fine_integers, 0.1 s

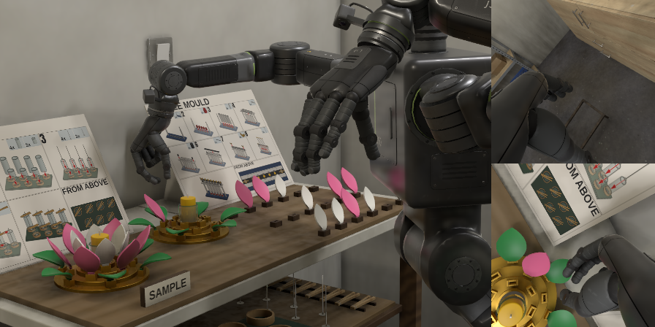R 486 -403 130, -36 14 -92, 87 -30 -39, 14, tips 15 32 124, 24 62 125, 6 61 126, -10 40 65, -21 39 60. L 243 424 316, 0 0 -100, -87 -50 0, 96, tips 15 12 123, 21 -106 124, 4 -106 125, -13 -107 122, -28 -104 102. Base. Camera 436 1410 504, -8 -98 -19, -100 8 -3
48570,-40321,13047,-22717,-16243,3145,1441,1527,3215,12437,2417,6171,12540,629,6140,12580,-985,3963,6548,-2148,3893,5961,24327,42378,31620,-27179,15743,0,9600,1508,1198,12309,2108,-10566,12423,400,-10620,12530,-1252,-10688,12155,-2812,-10439,10221,0,0,0

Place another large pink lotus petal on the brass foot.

44253,-44027,13021,-23393,-14786,3022,1414,1532,3262,12443,2411,6098,12549,627,6146,12578,-986,3963,6561,-2137,3903,6006,24274,42329,31658,-27168,15735,-12,9600,1508,1198,12309,2108,-10566,12423,400,-10620,12529,-1252,-10689,12155,-2812,-10439,10221,-3,-1,2
